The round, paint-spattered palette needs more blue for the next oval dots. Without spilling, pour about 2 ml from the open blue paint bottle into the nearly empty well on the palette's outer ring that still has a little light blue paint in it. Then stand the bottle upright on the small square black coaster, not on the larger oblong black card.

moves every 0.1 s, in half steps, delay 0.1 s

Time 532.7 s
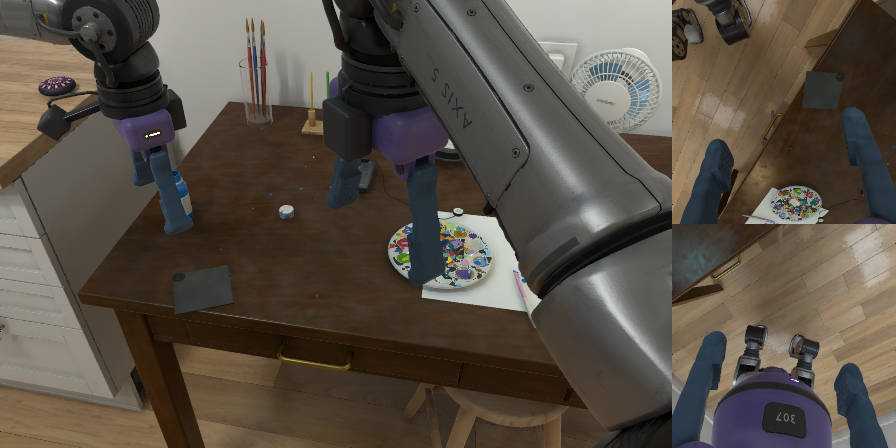C538 R504572338500600500555500417100e528546268 L442594381500600500445500583100e362535390

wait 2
L502502501499496497500
L506506501497490496500e496498498
L509510500496484494500e496492494
L511512501493478490500e493494492
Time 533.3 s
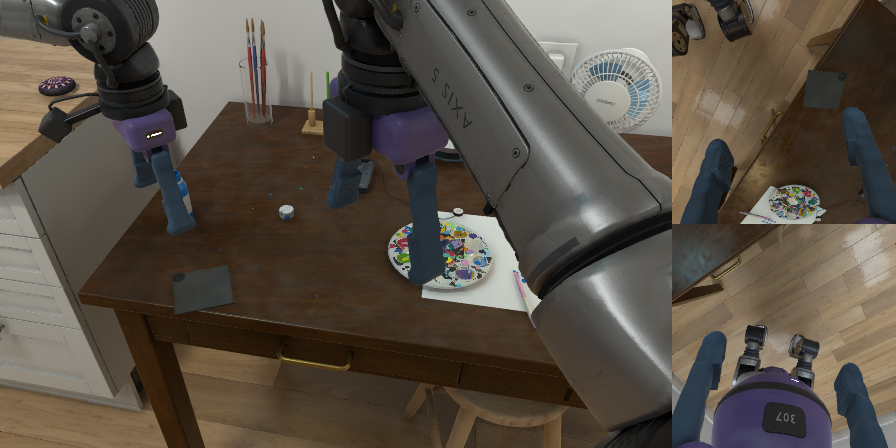C538 R504572338500600500555500417100e528546268 L442595381502600499442502581100e362535389

L514514502490472489500e490496493
L518516504489464486500e491494491
L520518505487458485500e485492489
L520518509484452482500e482496487
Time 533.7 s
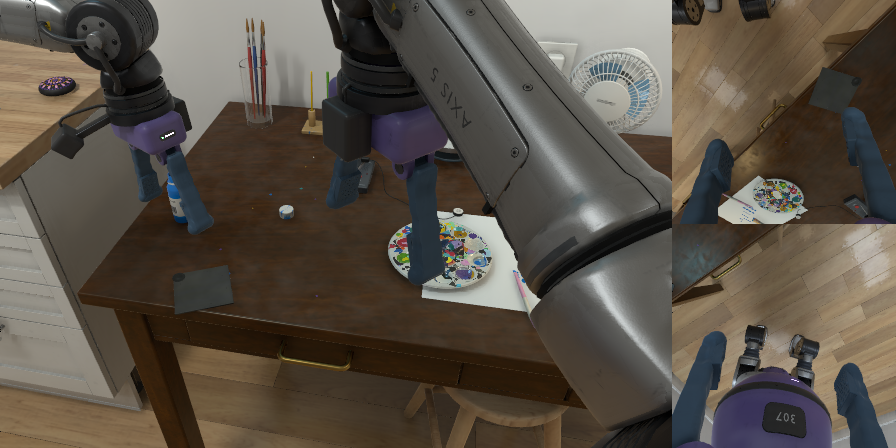C538 R504572338500600500555500417100e528546268 L446598382511599494426512566100e360533388

L521518516483446479500e483496485
L521516521482440478500e479496484
L520514527478436476500e477496483
L518512537476432476500e476496480
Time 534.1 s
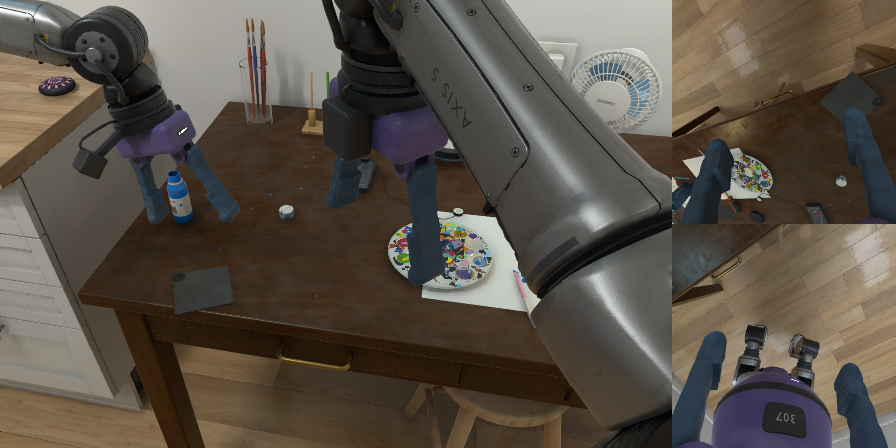C538 R504572338500600500555500417100e528546268 L450602385529595489409531529100e356532385

L513510544475428473500e475496477
L509508553474426470500
L501506560472424469500
L492504565471424469500e470502475
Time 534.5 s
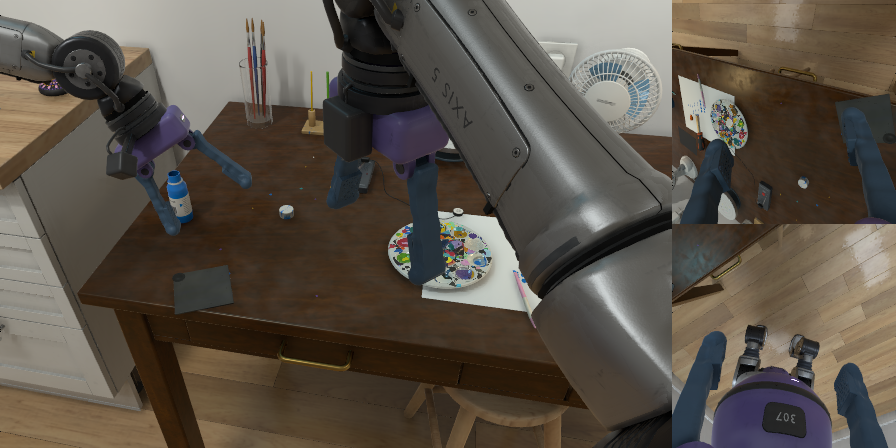C538 R504571338500600500555500417100e528546268 L454605395553584494418550471100e350532380

L483502569470424466500e467508476
L474500574470424464500e470508475
L463500575470428464500
L454502574471430462500
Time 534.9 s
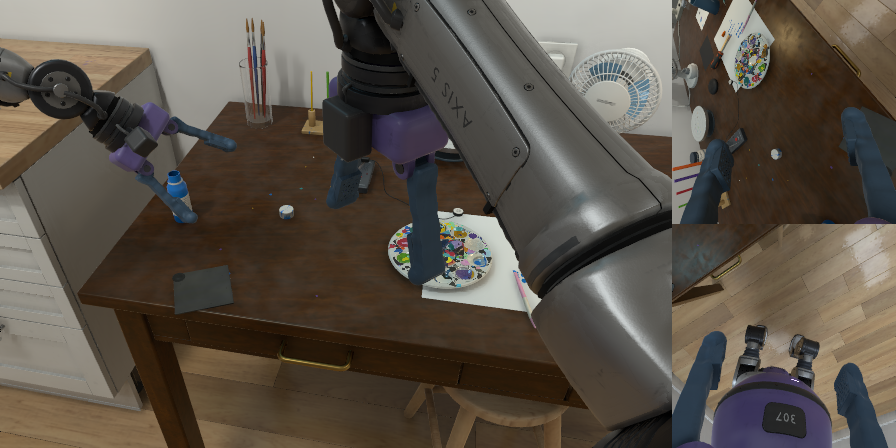C538 R504572338500600500555500417100e528546268 L450605410572568513465552422100e344533375

L446502572474432461500
L439504564478438463500
L435506558479442464500e475512477
L434506551480448467500e482506481
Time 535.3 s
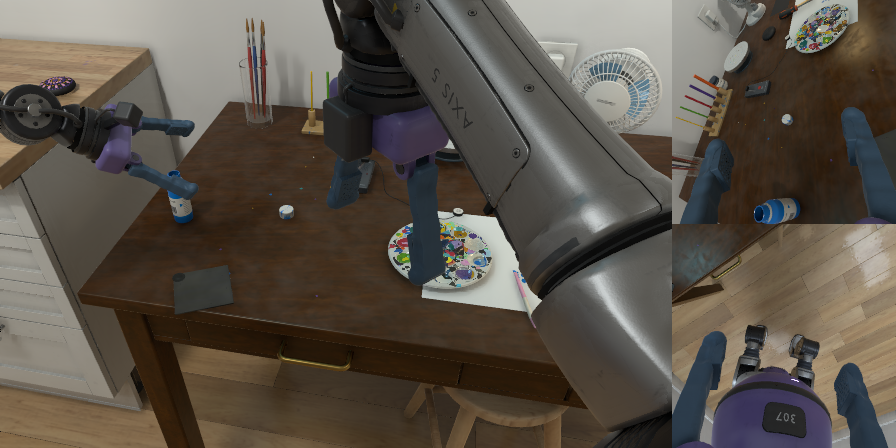C538 R504572338500600500555500417100e528546268 L438606426576551539523535409100e337536369

L438508544483454470500
L439508536487458472500
L445508527490464475500
L455508521491472481500
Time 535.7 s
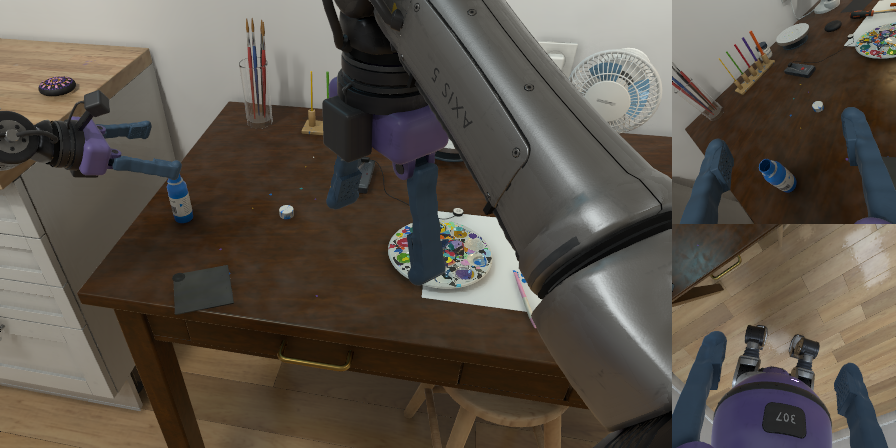C538 R504572338500600500555500417100e528546268 L424607436569540560561513422100e333539365

L465508514494478484500e496502494
L475504510496484489500
L486502507498492495500
hold
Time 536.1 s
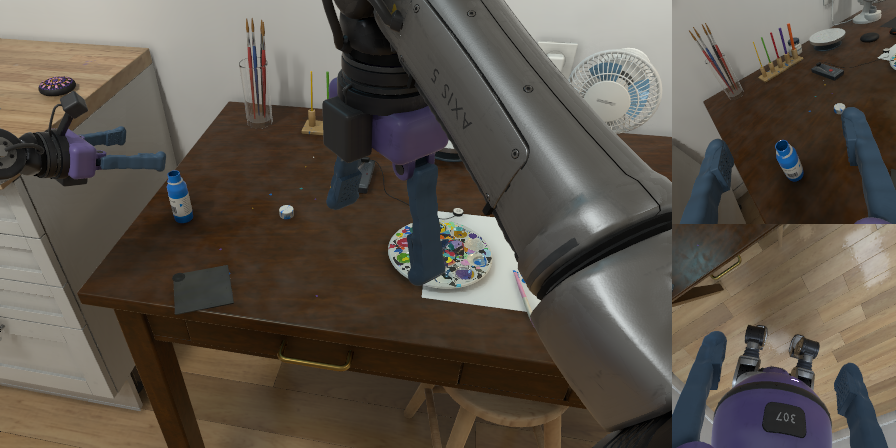C538 R504572338500600500555500417100e528546268 L416609440563535570574501433100e331540363

hold
hold
L498518508
L497540516500500500497
